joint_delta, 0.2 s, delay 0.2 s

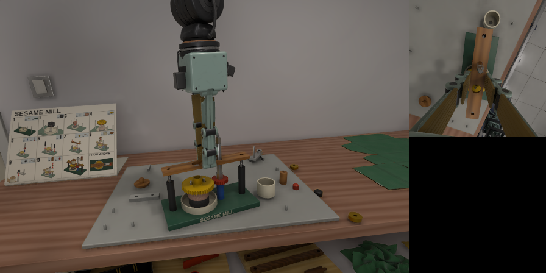R joints 59 32 113 0 35 18, 390 -588 160, 0 0 -100, -97 -23 0, 35. Torso joints 160. Base. Camera -128 -548 372, 95 -7 -30, -10 -99 -6

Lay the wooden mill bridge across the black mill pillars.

R499504503500493501496 B500500500
